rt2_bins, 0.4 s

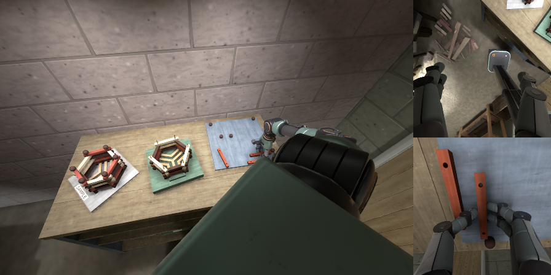R 261 -664 892, 0 0 -100, 81 -59 0, 14, tips 0 -16 146, 12 16 147, -12 16 147. L 380 352 1441, 0 0 -100, 0 -100 0, 126, tips 0 75 145, 12 -74 147, -12 -74 147. Base. Head -45 50. Camera 106 -55 1683, 45 -45 -77, -71 -71 0

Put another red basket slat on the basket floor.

0 128 128 128 128 128 128 255 128 143 120 128 117 123 128 118 123 128 128 128 128 128 128 0 128 128 128 128 128 128 128 128 128 128 128 128 128 128
